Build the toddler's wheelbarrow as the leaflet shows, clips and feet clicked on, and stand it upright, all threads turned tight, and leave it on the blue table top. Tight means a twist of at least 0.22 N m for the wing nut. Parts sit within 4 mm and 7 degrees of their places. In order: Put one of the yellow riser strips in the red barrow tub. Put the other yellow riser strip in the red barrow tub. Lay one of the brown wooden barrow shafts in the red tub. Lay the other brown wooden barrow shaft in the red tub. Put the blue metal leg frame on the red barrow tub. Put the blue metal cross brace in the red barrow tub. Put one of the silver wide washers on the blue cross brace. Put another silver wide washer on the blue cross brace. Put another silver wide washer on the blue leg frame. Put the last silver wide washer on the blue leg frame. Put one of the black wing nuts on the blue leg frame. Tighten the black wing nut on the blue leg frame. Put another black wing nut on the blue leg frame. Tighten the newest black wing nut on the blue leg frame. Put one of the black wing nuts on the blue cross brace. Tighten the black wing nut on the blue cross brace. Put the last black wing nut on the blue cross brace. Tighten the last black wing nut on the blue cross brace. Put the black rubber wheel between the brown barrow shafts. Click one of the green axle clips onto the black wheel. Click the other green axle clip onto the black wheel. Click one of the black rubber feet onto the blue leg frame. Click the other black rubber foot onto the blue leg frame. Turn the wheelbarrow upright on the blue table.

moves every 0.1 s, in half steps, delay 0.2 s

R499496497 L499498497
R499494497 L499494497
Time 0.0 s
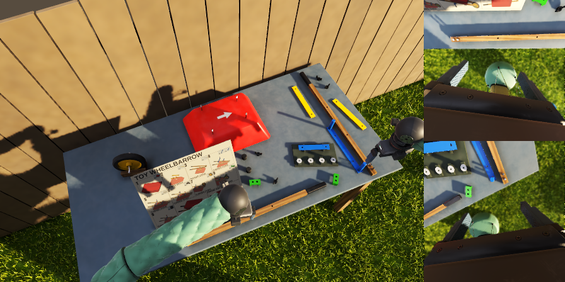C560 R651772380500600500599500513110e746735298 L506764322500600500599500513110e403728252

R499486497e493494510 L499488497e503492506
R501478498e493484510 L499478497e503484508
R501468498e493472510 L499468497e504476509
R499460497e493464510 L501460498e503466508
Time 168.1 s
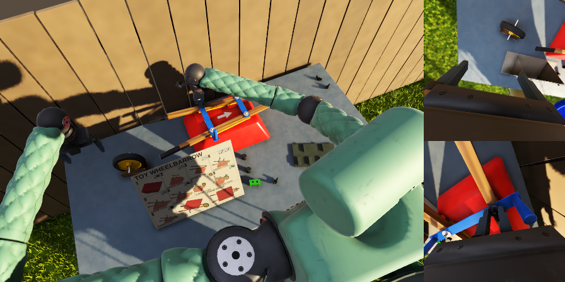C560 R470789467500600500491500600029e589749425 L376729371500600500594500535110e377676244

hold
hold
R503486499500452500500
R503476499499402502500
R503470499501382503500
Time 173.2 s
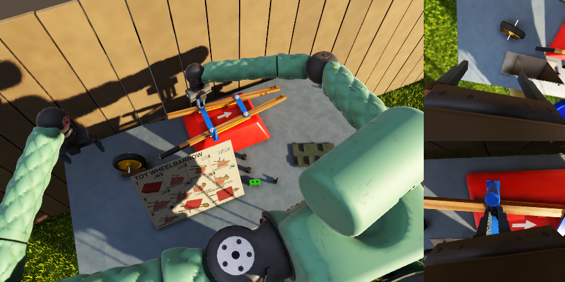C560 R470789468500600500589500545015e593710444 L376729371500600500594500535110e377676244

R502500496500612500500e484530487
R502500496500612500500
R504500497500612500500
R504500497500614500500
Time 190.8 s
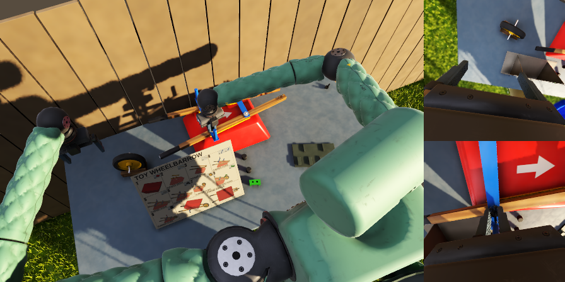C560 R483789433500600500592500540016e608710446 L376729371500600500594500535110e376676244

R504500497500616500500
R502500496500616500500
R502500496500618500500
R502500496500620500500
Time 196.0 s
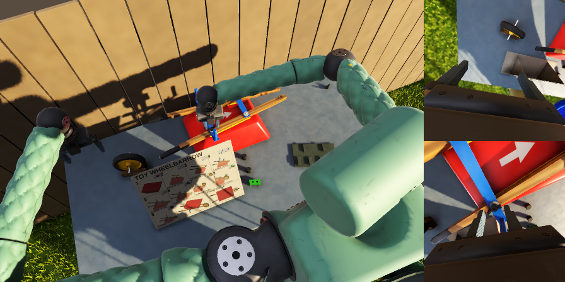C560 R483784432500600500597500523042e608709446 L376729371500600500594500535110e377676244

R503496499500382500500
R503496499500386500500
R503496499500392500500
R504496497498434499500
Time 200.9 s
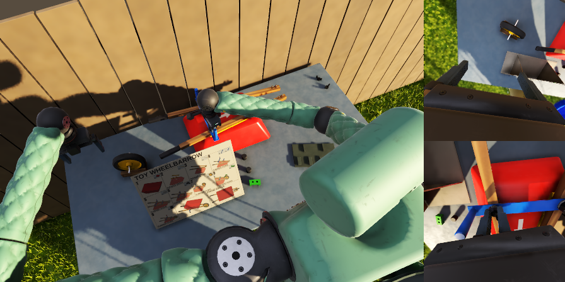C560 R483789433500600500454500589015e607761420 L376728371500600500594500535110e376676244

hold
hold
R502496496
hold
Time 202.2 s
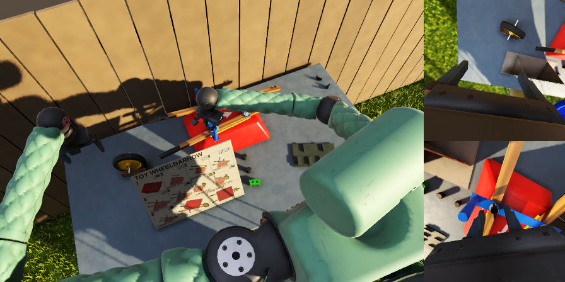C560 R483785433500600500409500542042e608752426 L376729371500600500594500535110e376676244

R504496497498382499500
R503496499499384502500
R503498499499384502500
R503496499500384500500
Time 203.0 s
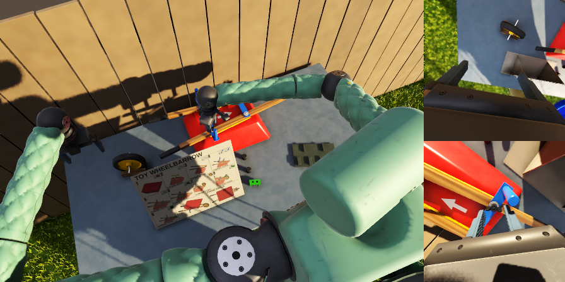C560 R484784433500600500473501404042e610730439 L376729371500600500594500535110e376676244

R501496498500384500500
R503496499498386499500
R503496499498386499500
R503496499499384502500
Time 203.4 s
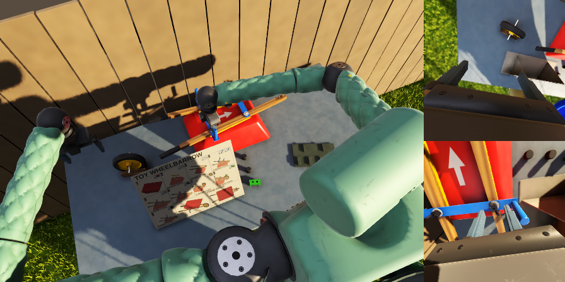C560 R483784433500600501554500416042e610722442 L376729371500600500594500535110e377676244

R501498498499384502500
R503496499500382500500
R504496497500386500500
R503496499500386500500
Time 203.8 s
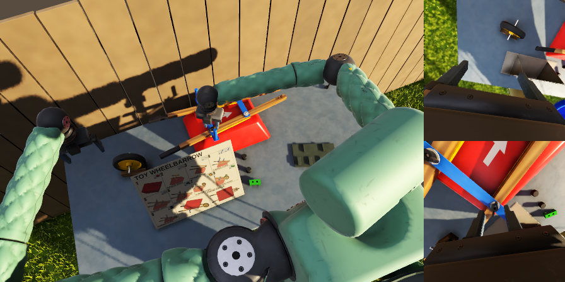C560 R483784433500600500599500485042e609714445 L376728371500600500594500535110e377676244

R501498498500382500500
R503496499500382500500
R504496497500386500500
R503496499500384500500
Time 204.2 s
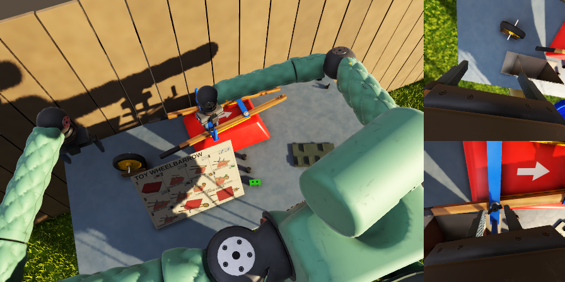C560 R483784433500600500577500564042e608708447 L376729371500600500594500535110e377676244

R501498498500392500500
R503496499500432500500
hold
R504498497500496500500
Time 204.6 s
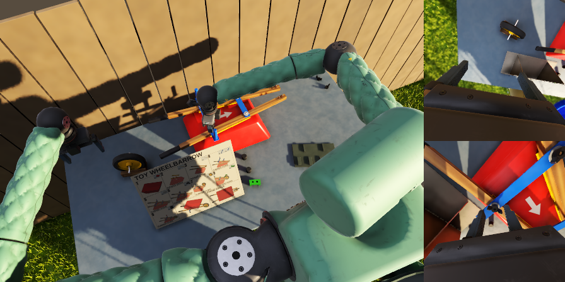C560 R483784433500600500509500600042e607702448 L376729371500600500594500535110e377676244

hold
R503500499
R504514500
R505528498500500500494
R504526497
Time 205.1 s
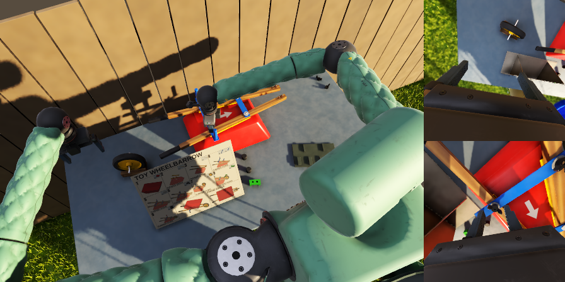C560 R483784433500600500504500600042e607701448 L376728371500600500594500535110e377676244

R503510499500500500460
R502500501500500500465
R503498499
hold
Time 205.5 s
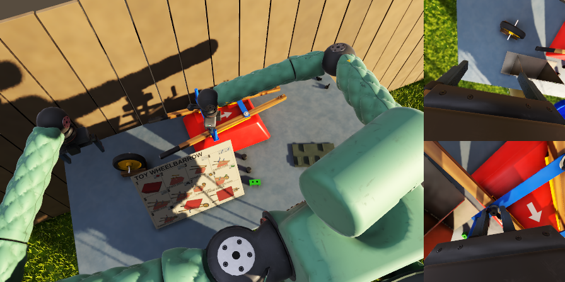C560 R484789433500600500504500600016e606704447 L376729371500600500594500535110e377676244

R503498499500508500500
R503498499500546500500
R503498499502588501500
R503498499502608501500e494538490
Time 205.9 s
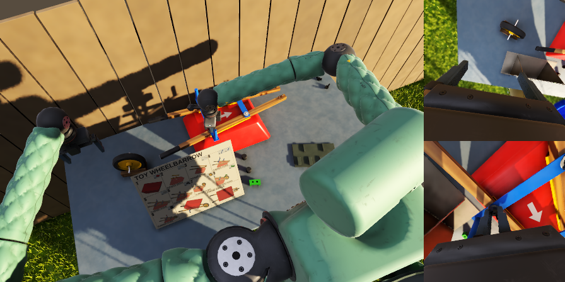C560 R484789433500600500506500600015e606704447 L376729371500600500594500535110e377676244

R503498499502612501500
R503498499500612500500
R503498499500614500500
R503498499500614500500
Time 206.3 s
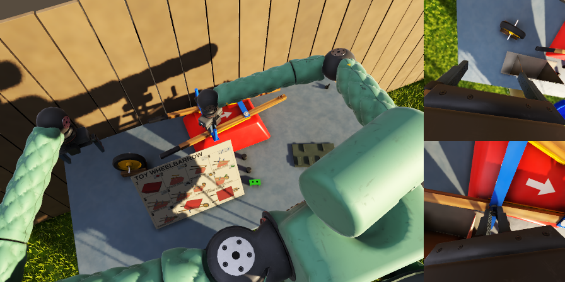C560 R484789433500600500569500572015e608710446 L376729371500600500594500535110e376676244

R503498499500614500500
R503498499500618500500
R503498499500616500500
R503498499500618500500
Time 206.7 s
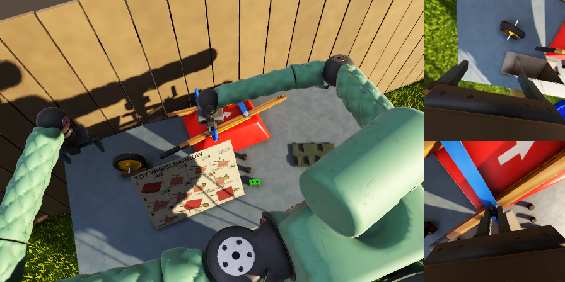C560 R484789433500600500600500498015e609716444 L376729371500600500594500535110e376676244

R503498499500620500500
R503498499500616500500e490548481
R503498499500616500500
R503498499500616500500
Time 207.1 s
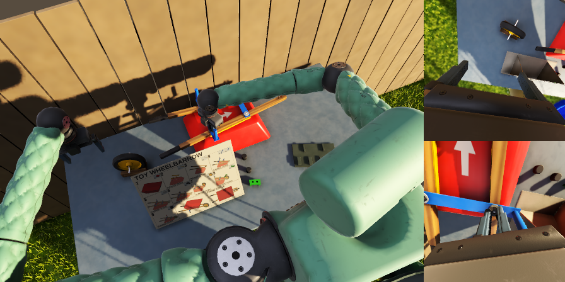C560 R484789433500600500563500423015e610723442 L376729371500600500594500535110e377676244

R504498497500618500500
R504498497500618500500
R504498497500618500500
R504498497500616500500
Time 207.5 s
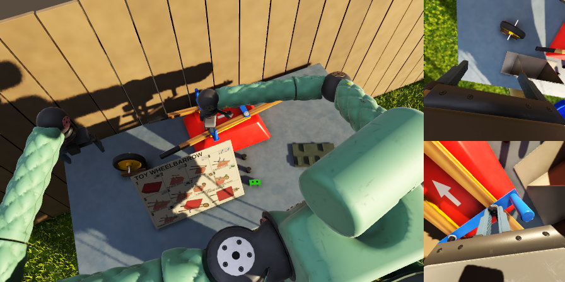C560 R484789433500600500484500401015e611733438 L376728371500600500594500535110e377676244

R502498496500616500500e484556467
R502498496500616500500
R502498496500620500500
R502500496500622500500
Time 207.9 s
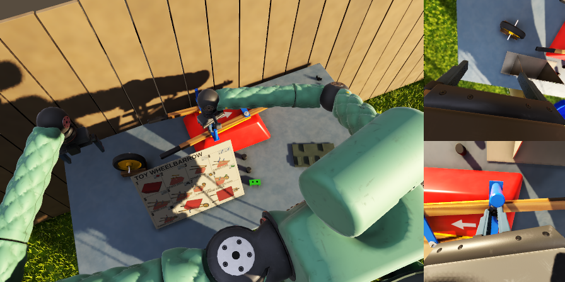C560 R484789433500600500415500448015e610743433 L376728371500600500594500535110e377676244

R500500496500622500500
R499500497499620502500
R499500497499622502500
R499500497499622502500e470562446
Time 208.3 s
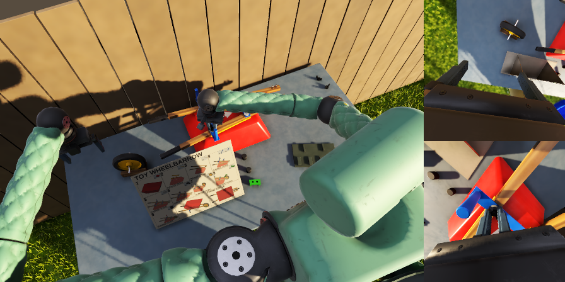C560 R484789433501600500405501533015e609754425 L376728371500600500594500535110e377676244

R499500497499586502500
R499498497499542502527
hold
hold
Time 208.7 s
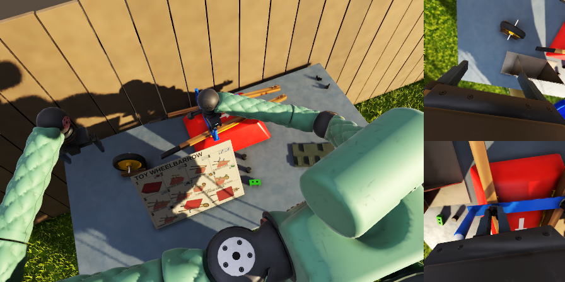C560 R484789433501600500457500590015e606765416 L376729371500600500594500535110e376676244

hold
hold
hold
hold
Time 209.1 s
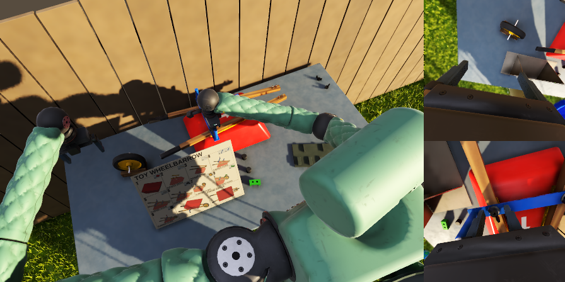C560 R484789433500600499462501592042e605766415 L376729371500600500594500535110e376676245

hold
R504498497
hold
R504496497
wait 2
R503488499502450501500
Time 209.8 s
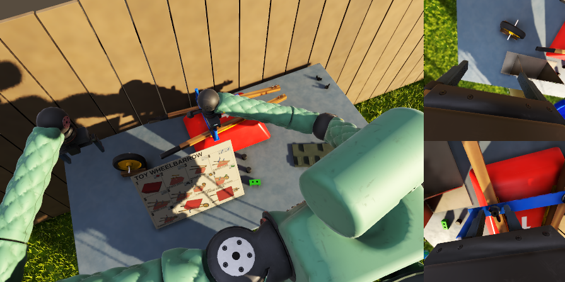C560 R484789433500600499461501592042e605766415 L376729371500600500594500535110e376676244

R503478499502400501500
R502470501500378500500
R501472498500376500500
R503480499500376500500
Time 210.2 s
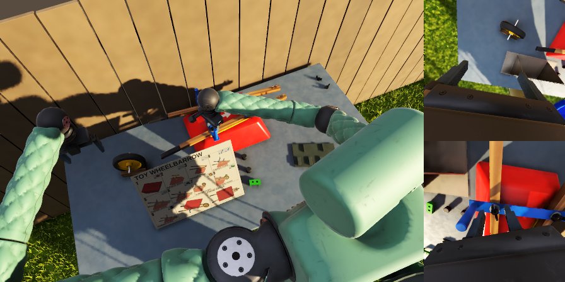C560 R484787432500600500425500566042e607760420 L376728371500600500594500535110e376676245

R504490497500378500500e497446535
R503496499498380499500e496452529
R501498498498384499500
R503496499499386502500
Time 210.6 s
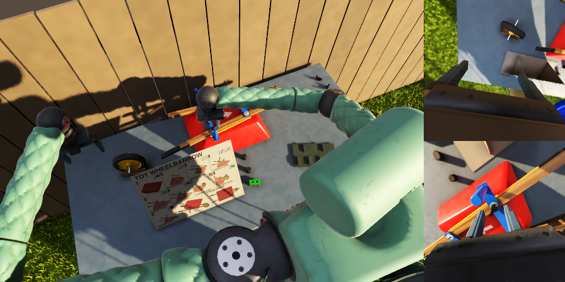C560 R484784432500600500402501482042e609747430 L376729371500600500594500535110e376676244

R503496499499382502500
R503496499500384500500
R503496499500386500500
R503496499500386500500
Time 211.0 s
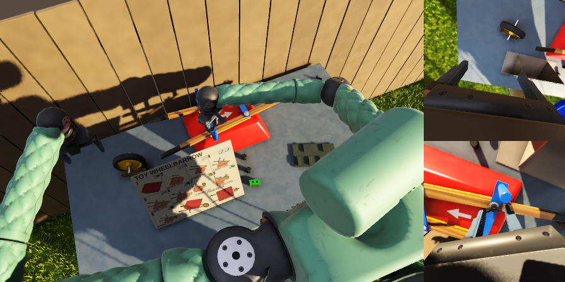C560 R484784433500600500449500414042e610736436 L376729371500600500594500535110e376676244

R503496499499382502500
R502496496497384501500e485470510
R502496496500384500500
R501496498500382500500
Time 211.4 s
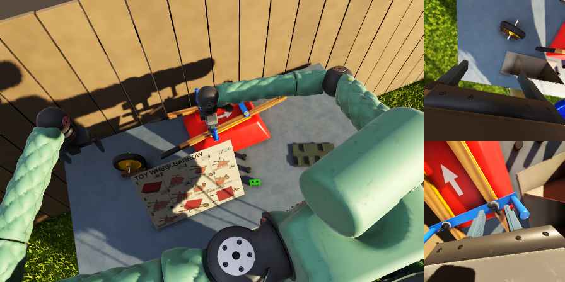C560 R484784433500600500530500404042e611726441 L376729371500600500594500535110e376676244

R503496499500382500500
R503496499500384500500
R503498499500384500500
R503496499500384500500
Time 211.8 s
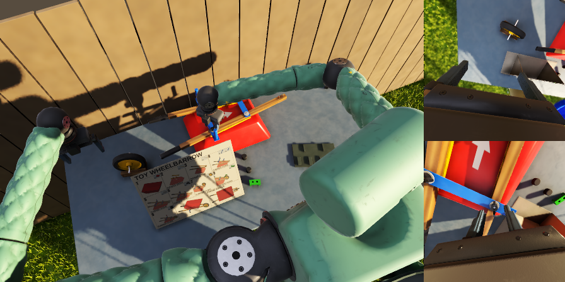C560 R484784432500600500591500459042e610719444 L376729371500600500594500535110e377676244

R504498497498384499500
R503496499500384500500
R501496498500382500500
R503496499500382500500
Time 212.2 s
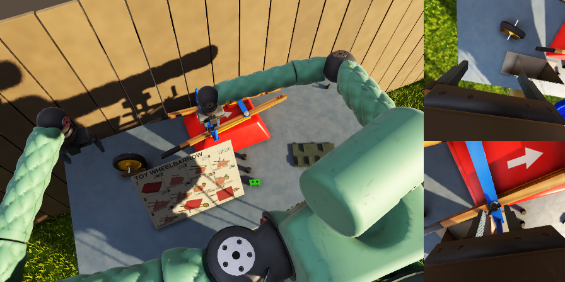C560 R484784433500600500591500541042e609711446 L376729371500600500594500535110e377676244

R503496499500386500500
R503496499500392500500
R502498496500428500500
R503498499500472500500
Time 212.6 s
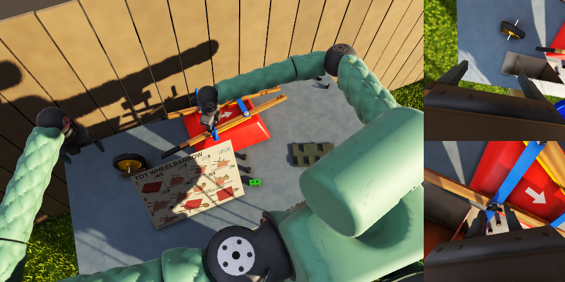C560 R484784433500600500530500595042e608705447 L376729371500600500594500535110e377676244

R503496499
hold
R503498499
R503512499
R504528500500500500494
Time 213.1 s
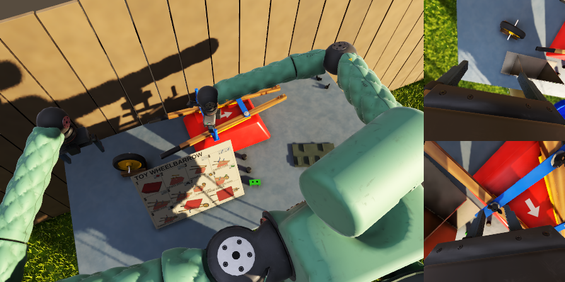C560 R484784433500600500508500600042e607703448 L376729371500600500594500535110e377676244

R504526500
R504512502500500500464
R503502499
R503500499
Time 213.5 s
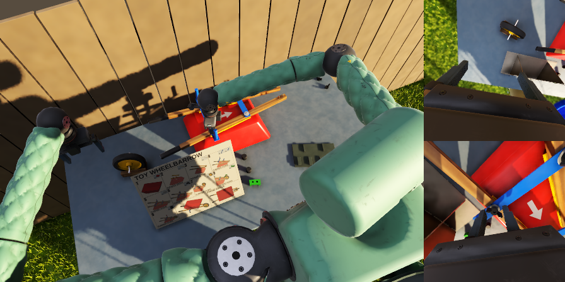C560 R484789433500600500508500600036e607705447 L376729371500600500594500535110e377676244

hold
R503500499500506500500
R503500499500542500500e492524494
R503500499500582500500
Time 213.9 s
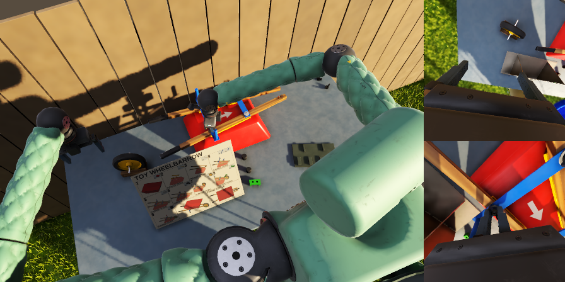C560 R484789433500600500508500600015e607705447 L376728371500600500594500535110e377676244

R503500499500606500500
R503500499500612500500
R503500499500614500500
R503500499500614500500
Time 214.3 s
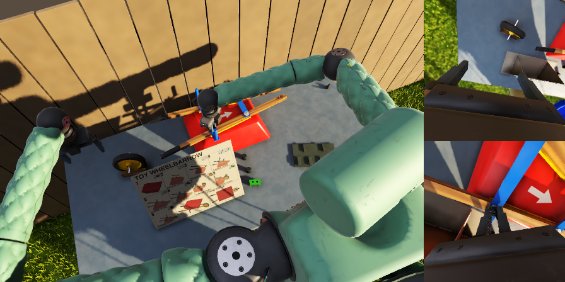C560 R484789433500600500554500584015e608709446 L376729371500600500594500535110e376676244

R503500499502616501500
R503500499502618501500
R503500499500620500500
R503500499500618500500e493546483
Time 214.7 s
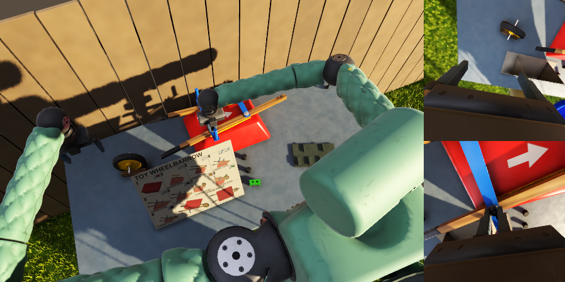C560 R484789433500600500598500518015e609715445 L376728371500600500594500535110e376676244

R503500499500620500500
R503500499500620500500
R503500499500620500500
R503500499500620500500
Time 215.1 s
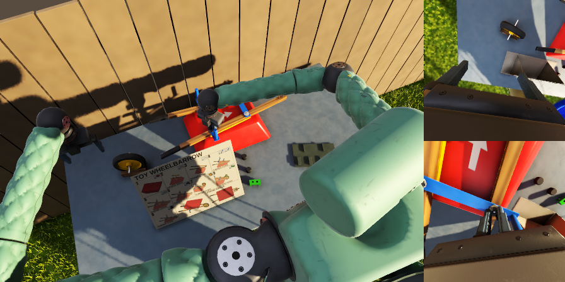C560 R484789433500600500578500438015e610723442 L376728371500600500594500535110e376676244

R503500499502618501500e492554476
R503500499502618501500
R503500499500622500500
R503500499500622500500
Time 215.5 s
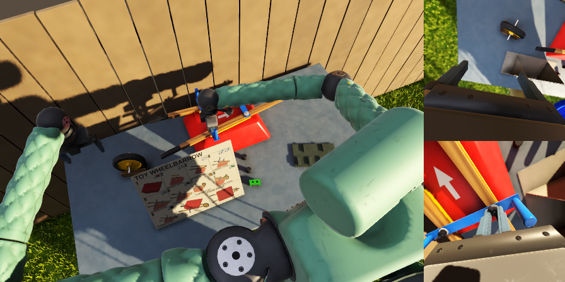C560 R484789433500600500505500400015e611732438 L376729371500600500594500535110e376676244

R503500499500618500500
R504500497500620500500
R504502497500618500500
R504502497500622500500e481560458
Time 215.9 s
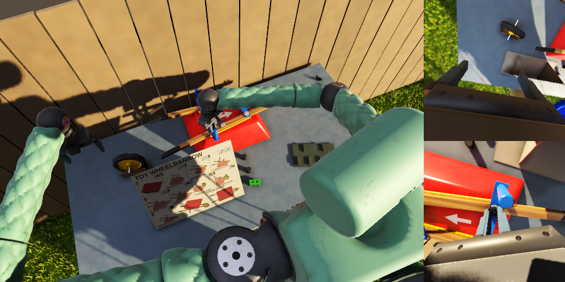C560 R484789433500600500427500432015e610742433 L376728371500600500594500535110e376676244

R504502497500624500500
R503502499500626500500
R501502498500622500500
R501502498500624500500e470562446
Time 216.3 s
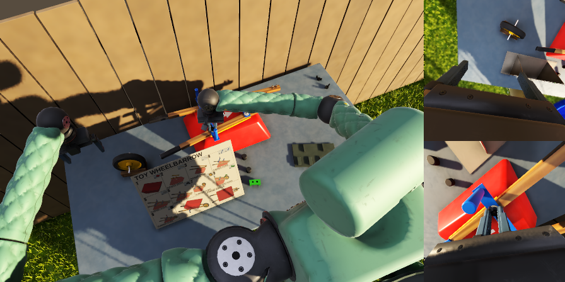C560 R484789433500600500401500513015e609754426 L376728371500600500594500535110e376676244

R501502498500624500500
R502502496499594502500
R502502496499544502527e488510489
hold
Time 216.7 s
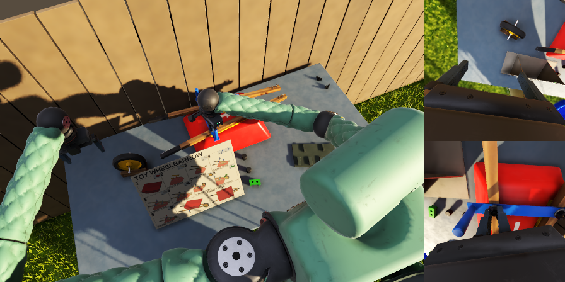C560 R484789433501600500448500586015e605766415 L376728371500600500594500535110e376676245

hold
hold
R503494499
R503494499
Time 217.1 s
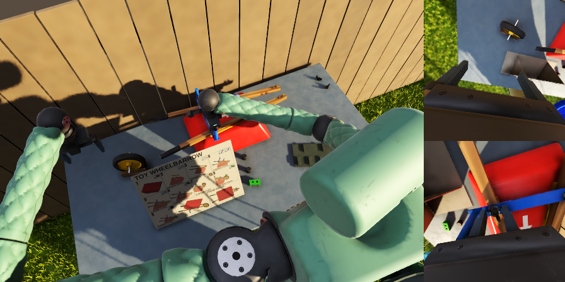C560 R484790433500600500466501594042e605767414 L376729371500600500594500535110e376676245

hold
hold
R503496499500492500500
R503488499500450500500
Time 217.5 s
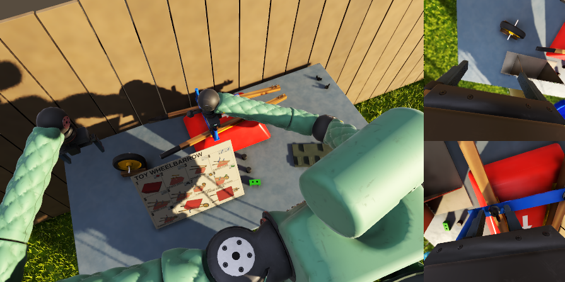C560 R484790433500600500465500594042e605767414 L376728371500600500594500535110e376676244

R503478499502406501500
R502470501502382501500
R503474499500380500500
R503480499498378499500
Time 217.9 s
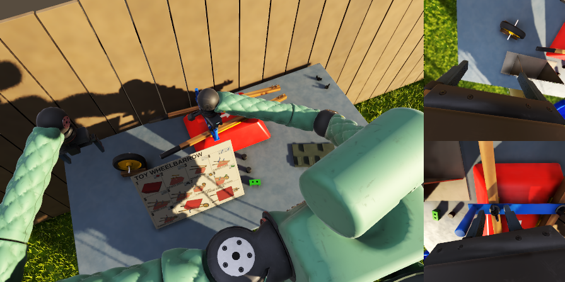C560 R484788433500600500435500576042e607762419 L376729371500600500594500535110e376676245

R504490497498378499500
R503496499499378502500
R503498499499380502500e497454528
R501496498500382500500
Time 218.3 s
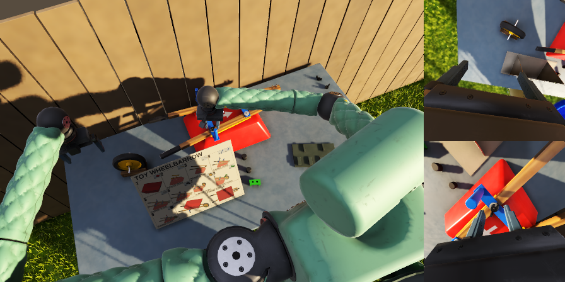C560 R484784433501600500400501498042e609748430 L376729371500600500594500535110e376676244

R503496499500384500500
R503496499500384500500
R503496499499390502500
R503494499499422502500
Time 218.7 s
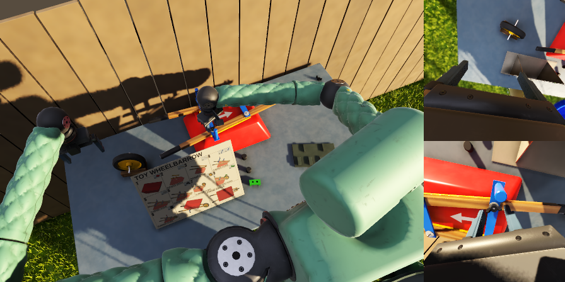C560 R484785433501600500437501422042e610737436 L376728371500600500594500535110e376676244

R503496499500466500500
hold
hold
R501514498
